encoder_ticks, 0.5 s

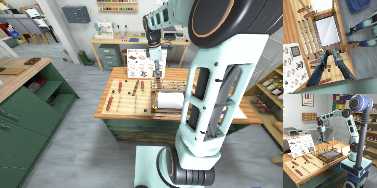R joints 0 19 16 91 -18 75 111, 507 45 330, 0 -22 -97, -100 1 0, 21. Torso joints 444. Base. Camera -3 137 716, 65 2 -76, 3 -100 0
2046,2268,2230,3083,1839,2899,3315,21,444,0,0,2048

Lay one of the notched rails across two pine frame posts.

2060,2265,2225,3085,1847,2898,3293,0,444,0,0,2048
